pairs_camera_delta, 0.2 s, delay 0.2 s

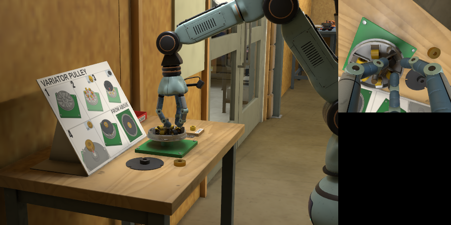R 19 31 1538, 7 99 15, -36 17 -92, 24, tips 0 -20 147, 17 10 146, -18 10 147. Base. Camera 486, 0 -97 -23

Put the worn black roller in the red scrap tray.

position x=+0 y=+23 z=+6 rotation rx=+0.0 ry=+0.5 rz=+0.1 grip=+1 thumb thumb_x=+0 thumb_y=+0 thumb_z=+0 index index_x=+0 index_y=+0 index_z=+0 middle middle_x=+0 middle_y=+0 middle_z=+0
